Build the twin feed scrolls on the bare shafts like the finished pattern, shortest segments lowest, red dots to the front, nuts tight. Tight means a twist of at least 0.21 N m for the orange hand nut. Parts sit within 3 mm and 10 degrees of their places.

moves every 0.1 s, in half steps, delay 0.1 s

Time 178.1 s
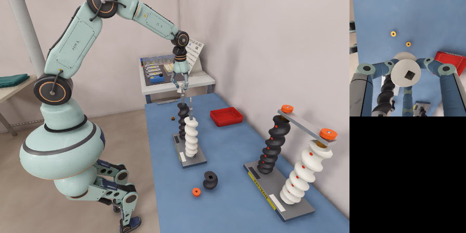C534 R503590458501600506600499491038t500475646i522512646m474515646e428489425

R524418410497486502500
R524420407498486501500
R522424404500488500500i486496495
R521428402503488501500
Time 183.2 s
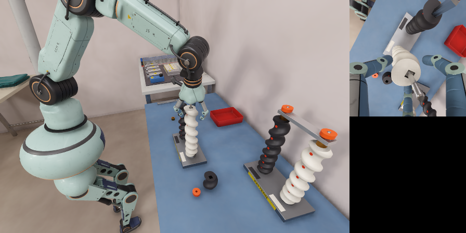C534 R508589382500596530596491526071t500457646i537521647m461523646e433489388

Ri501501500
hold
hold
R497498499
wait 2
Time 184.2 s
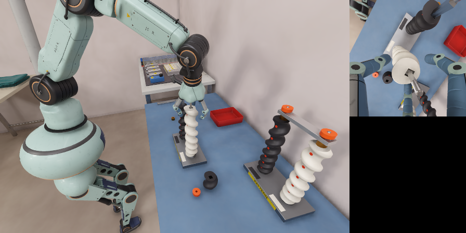C534 R508585382501595530596491526072t500456646i538522647m462523646e432488389

R510440489499510505500i499499500m500499500
R524440474494522510500t500504500i495497500m505496500
R539450459492534514500t500500501i500499500m500499500
R551480440490546518500t500500501m501500500
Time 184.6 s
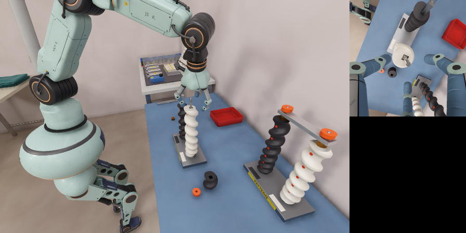C534 R512573376498596527599499511067t500458646i535521647m464520646e433489387

R555512428486554520500t500499500i502501500m499501500
R552546426484558521500
R544570428483560519500
R534588436481560516500
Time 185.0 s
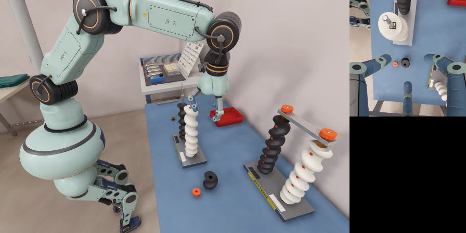C534 R522581361492598518594514468070t500457647i537521647m463521646e446506379

R527598443479558515500
R521604448479558515500
R517610453479560512500
R507610461477560509500
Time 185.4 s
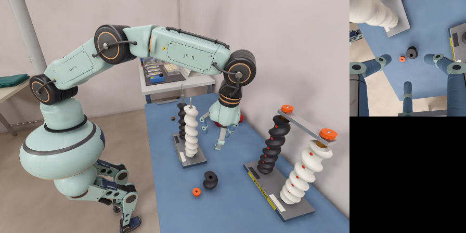C534 R527602349486599509569516429070t500457647i537521647m463521646e455524373

R500612468477558509500
R493606476476556507500
R486600485478552506500
R484578493481540504500
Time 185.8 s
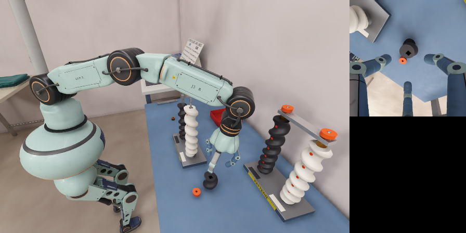C534 R525626343481598500532506406070t500457647i537521647m463521646e458538372

R483558498488530503500
R489530502493516500500
hold
hold
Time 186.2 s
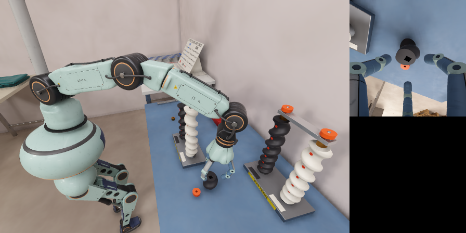C534 R522633343480598496519500402070t500457647i537521647m463521646e459539373

hold
R500508500500494500500
R499516503500488500500
R499526503500488500500
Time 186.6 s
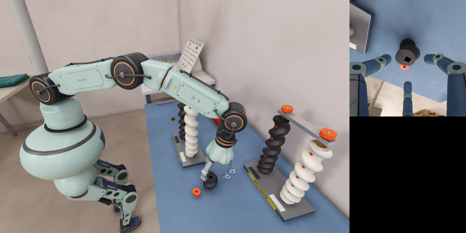C534 R522635343480598495523500403070t500457647i537521647m463521646e459540373

R499530503500492500500
R501534502500496500500
R502532499
R500534500
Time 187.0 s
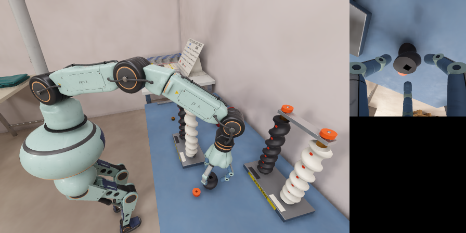C534 R522642343480598495527500404070t500457647i537521647m463521646e460544374

R502532499t500505500i496498500m504498500
R502526499
R500518500t500505500i496498500m504498500
R500510500t500505500i496497500m504497500
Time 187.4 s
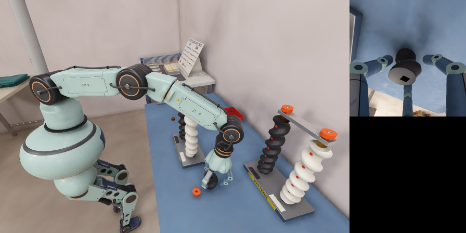C534 R523648343480598495527500404062t500462647i534520647m467520646e461549373

Rt500505500i496497500m504497500
Rt500505500i496497500m504497500
Rt500505500i495498500m504498500
Rt500505500i495498500m504498500
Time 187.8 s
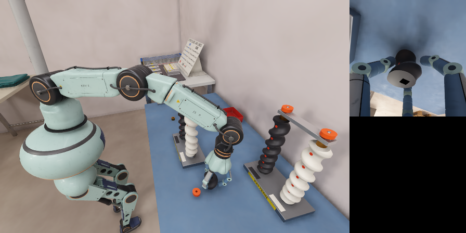C534 R523648343480598495527500404051t500467647i530517647m471517646e461549373

Rt500505500i495498500m504498500
Rt500505500i496497500m504498500
Rt500505500i496497500m504498500
R500502500t500501500i496497500m499500500
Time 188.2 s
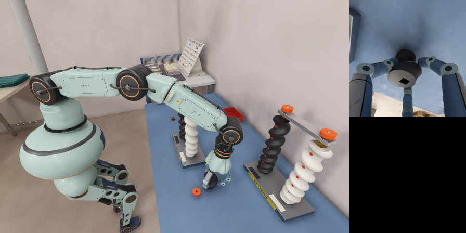C534 R523648343480598495527500404042t500473647i525515647m474515647e461549373

Rt500503499i495497498m505497498
Rt500507497i490495496m511494496
Rt500509497i488494495m514493495
Rt500506498i491496497m511494497
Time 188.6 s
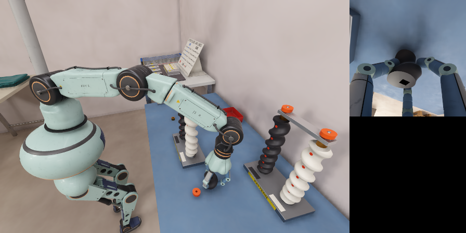C534 R523648343480598495527500404039t500475646i523513646m474514646e461550373

hold
R500498500
R500488500i491496496
R501474502500498500500
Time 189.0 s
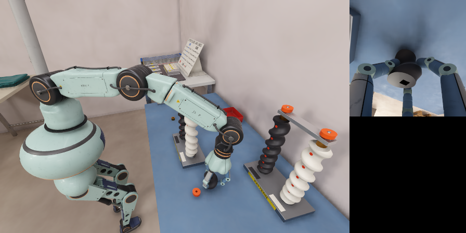C534 R523647343480598495527500404039t500475646i523513646m475514647e461549373

R507454505500494500500
R513436511502488499500
R520420518502478499500t500506498i490496497m512494495
R526408529502470496500t500508497i489495496m514493494
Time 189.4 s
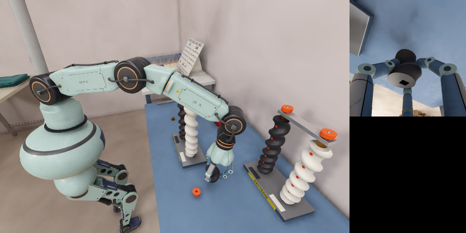C534 R525634345481598493536500407038t500475646i523513646m474514647e460541375

R525400539502466496500i487494495m515492493
R520398546501464497500
R515396554501462497500t500508497
R510398557501462497500m514493494
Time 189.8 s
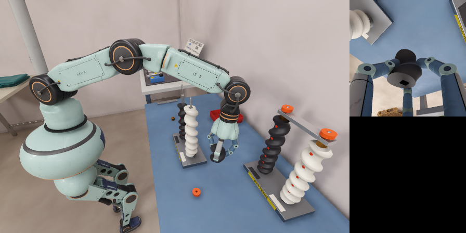C534 R531612355487599490560500420038t500475646i523513646m475514646e457526383

R504402558502462499500
R499404561502462499500
R493404564499462498500
R488404567497462499500
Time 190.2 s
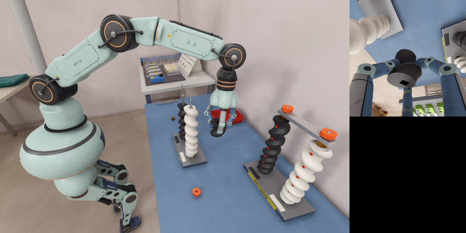C534 R531591368493599487581498441038t500475646i523513646m475514646e451510391

R486408566498462501500
R482410568498462501500
R479412570497462499500i486495495
R473414573497462499500
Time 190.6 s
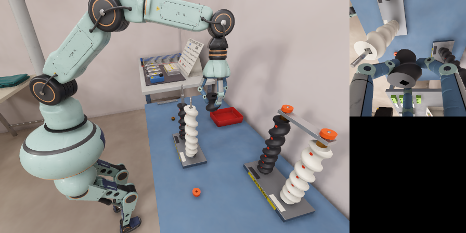C534 R528571383498599483594496466038t500475646i523513646m475514646e442498400

R466416576497462502500
R461424576497462502500
R451438575496462500500
R439454570494462501500
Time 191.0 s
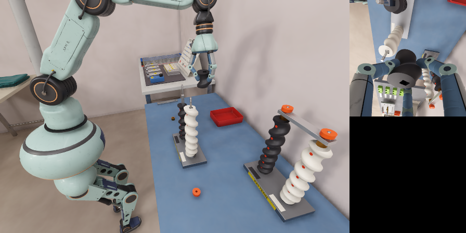C534 R519555400503598480600496495038t500475646i523514646m475514646e430486407

R432482558495464503500
R432508542495468503500
R444524523497474502500
R459530510498480501500
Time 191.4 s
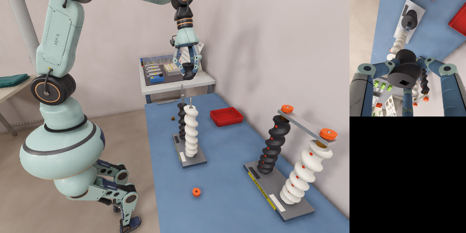C534 R506555410508597477598497520038t500475646i523514646m475514646e416477410

R480520502499490503500
hold
R500500500
Ri487496495m515493493
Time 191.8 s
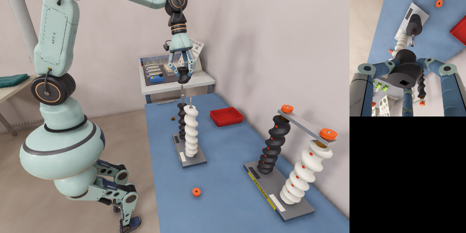C534 R503558410508597477597498524038t500475646i523514646m475514646e414476410

R498500501
R495502507497500499500
R493508516496498498500
R490512522495496499500
R488514523495498499500
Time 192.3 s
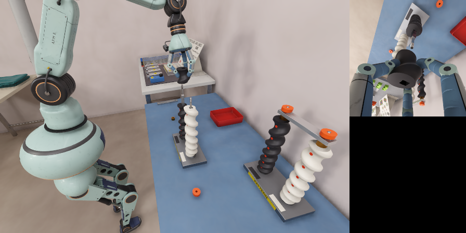C534 R502559412509596475597498525038t500475646i523514646m475514646e413475412

R491516517496498498500
R496518509
R498522504
R499528503
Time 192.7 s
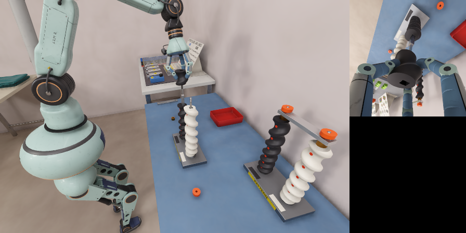C534 R500563415510596473596497526038t500475646i523514646m475514646e413476413

R500536500
R500540500
R500542500
R500540500
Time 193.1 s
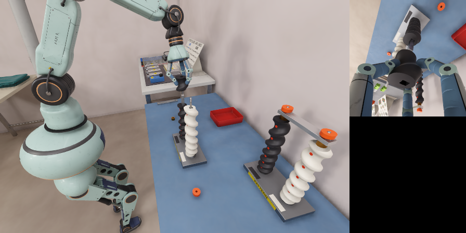C534 R500571416510596473596497526038t500475646i523514646m475514646e416477414

R500538500m516493493
R498536501
R498538501
R500540500
